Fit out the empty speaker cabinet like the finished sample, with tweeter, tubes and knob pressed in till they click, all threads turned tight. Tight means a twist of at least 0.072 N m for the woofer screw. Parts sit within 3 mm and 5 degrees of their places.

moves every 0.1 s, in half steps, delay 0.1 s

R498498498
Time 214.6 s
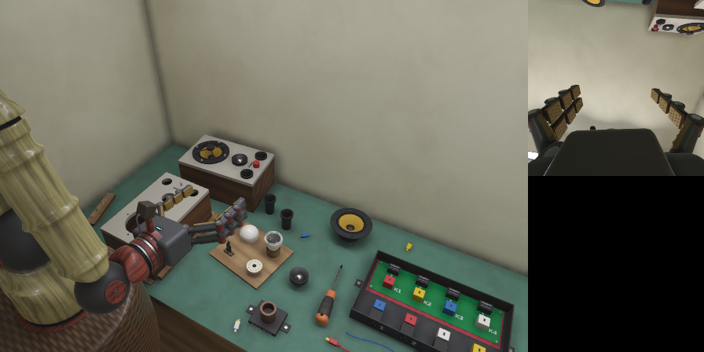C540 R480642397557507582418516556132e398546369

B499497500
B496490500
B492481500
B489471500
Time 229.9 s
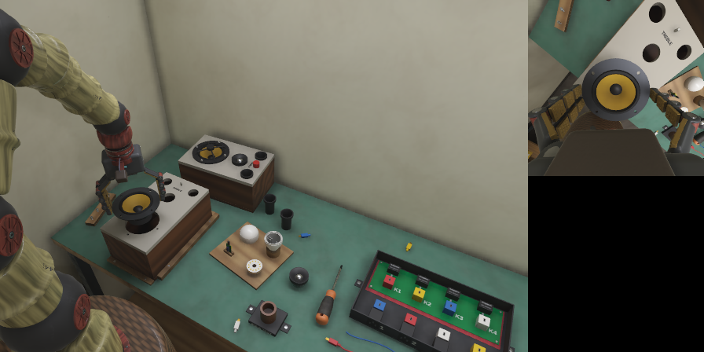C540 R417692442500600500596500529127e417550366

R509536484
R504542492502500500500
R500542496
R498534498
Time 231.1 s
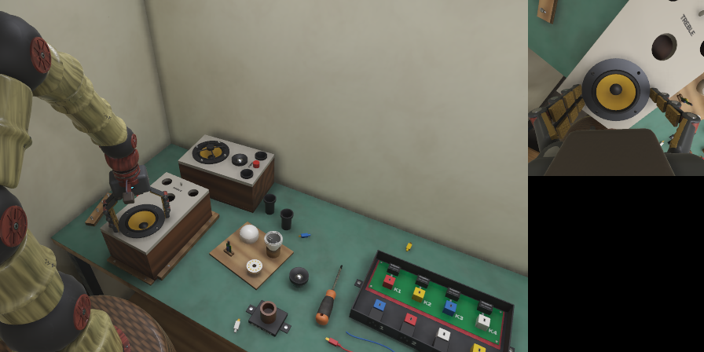C540 R418707440500600500596500529127e418556373

hold
R500496498500500500510
hold
hold
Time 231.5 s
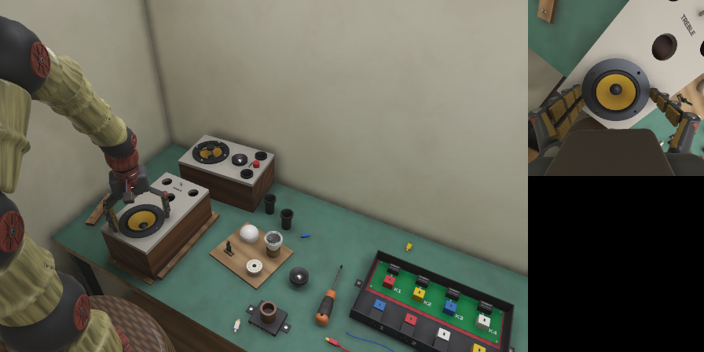C540 R418708440500600500596500529127e418557373

hold
hold
hold
hold
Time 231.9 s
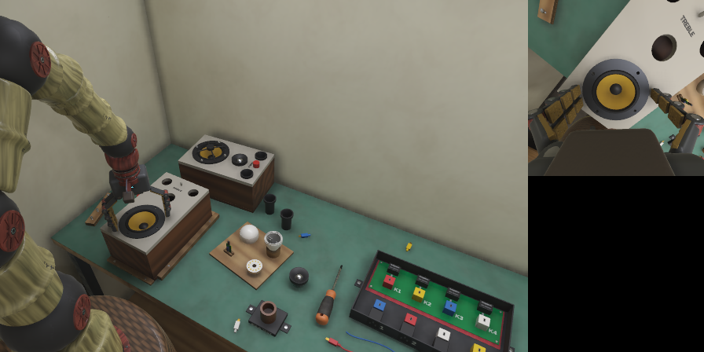C540 R418707440500600500596500529132e418557373

hold
hold
R502486496
R500472496
R500458496
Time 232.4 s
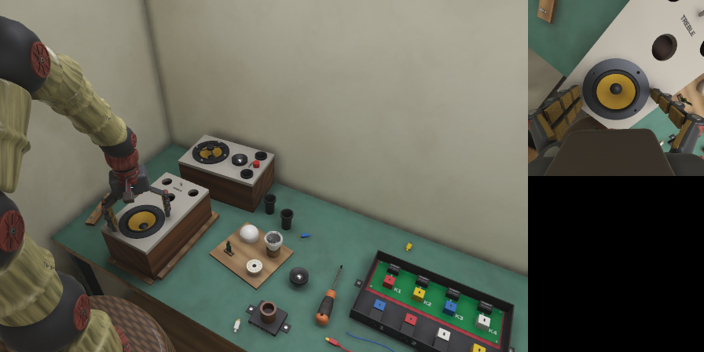C540 R418707440500600500596500529132e418556372

R500452496
R500456498
R500466498
R500484496
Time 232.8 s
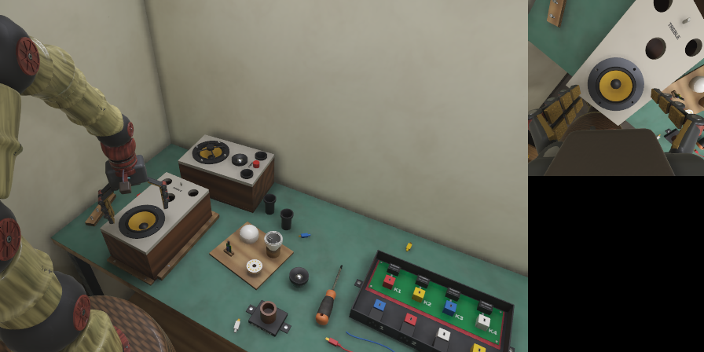C540 R418698440500600500596500529132e418553367

hold
hold
hold
R508478494516506501460
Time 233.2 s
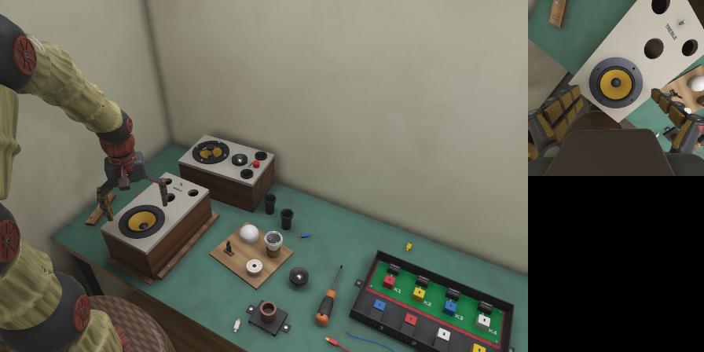C540 R418697440500600500596500529132e418552366

R516462491530514499460
R533458477534524498460
R552470466528528497500
R580480458518530497500e505496430
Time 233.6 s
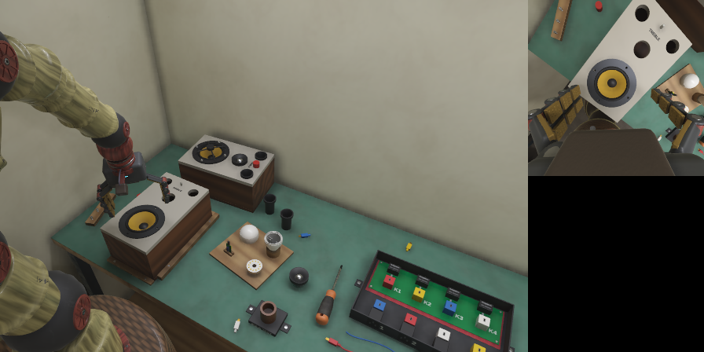C540 R423691437502598518598495517131e418548348

R600488450510530494460e505498442
R617490441504532494460e502498452
R625490432500532494460e498498462
R627488428498532494460e497498472
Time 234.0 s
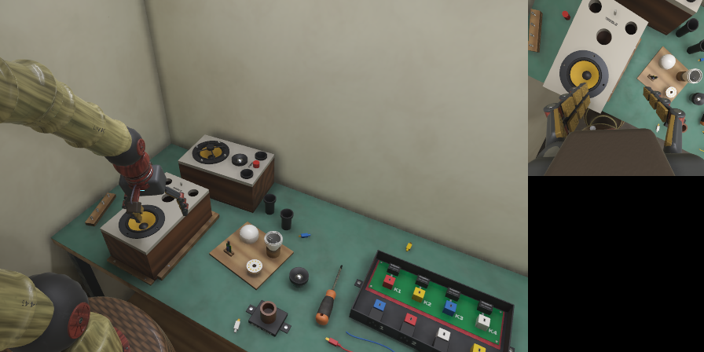C540 R443688427509596525600492495100e419548336

R627490428496530494460e497498484
R629490428496530492464
R631490428498532492500
R629490426500532492500
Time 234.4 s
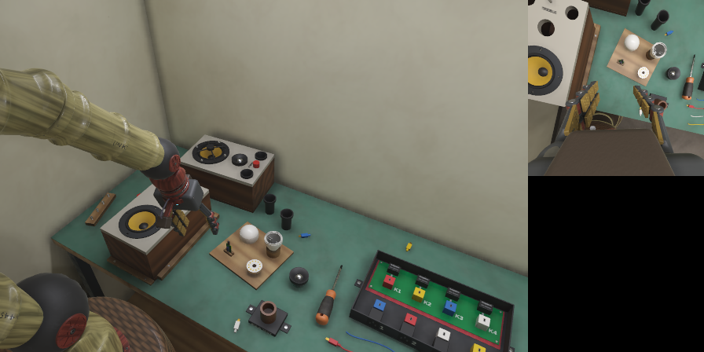C540 R469687412516596522596490474063e418547334

R627492426500532492500
R628494424500532492500
R628494422500532494500
R626496420500530494500
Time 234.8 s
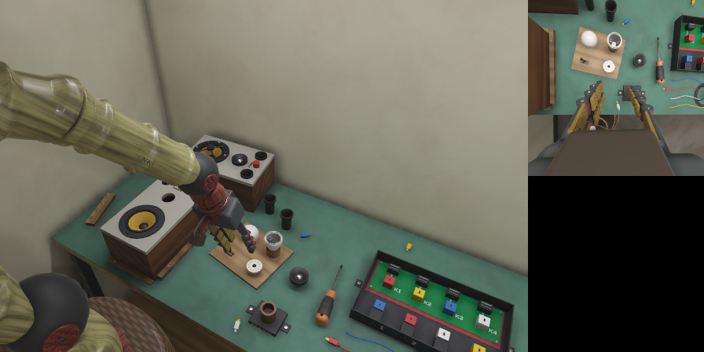C540 R495686398524595519587487453050e422547336

R626498420500530494500
R626500420500532494500
R624500419500532494500
R622502419500530494500
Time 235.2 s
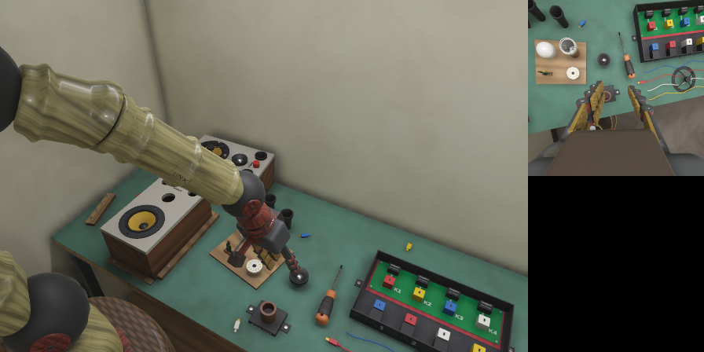C540 R520686383530594515575487435050e433549339

R622504417500530496500
R620504415502530496500
R620504417502530496500
R618504417502530498500
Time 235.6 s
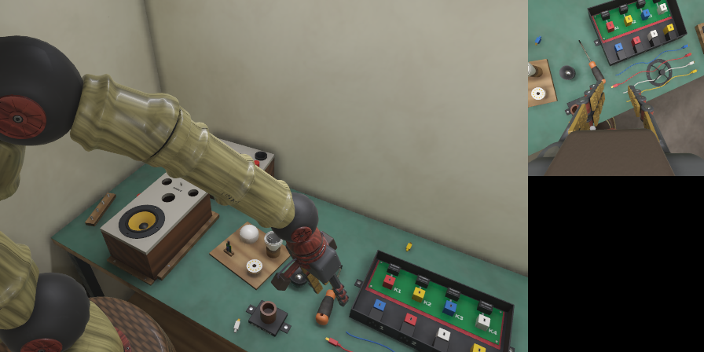C540 R542687368533594511561487422050e445551340

R618506417502530502500
R612514421502530510500
R603524429501530518500
R589540438499530522500
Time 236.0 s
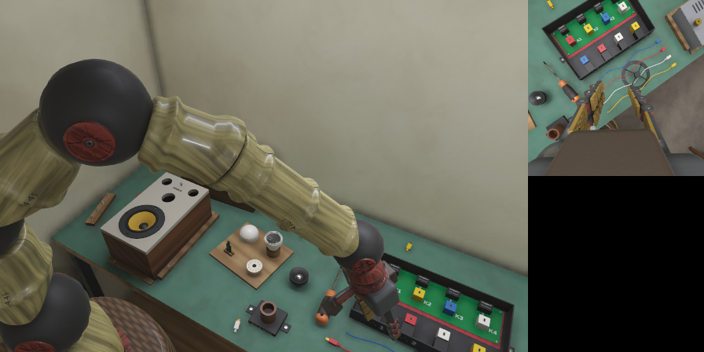C540 R566689352532595506544491411050e463557338

R574558447499530520500
R556576460502530510500
R543586470502530500500
R527586479502530494500
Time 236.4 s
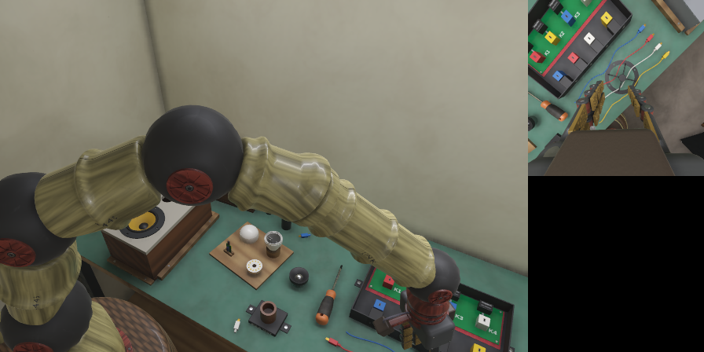C540 R584703340519598501522497403050e488572335

R517578487504528494500
R508560492504522496500
R506540496502516496500
R502522498500512496500
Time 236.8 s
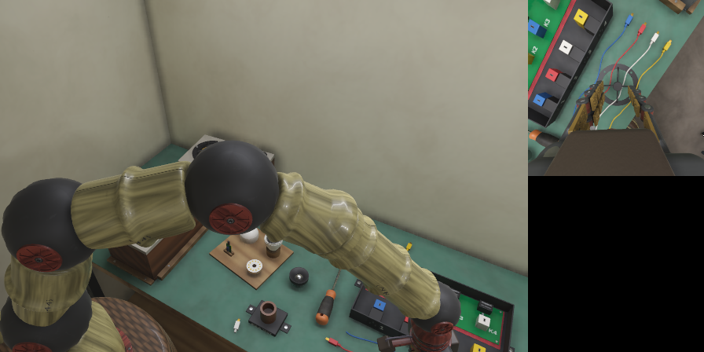C540 R587717338521598500506499400050e494579335

R500512500500508498500
R498502500
hold
hold
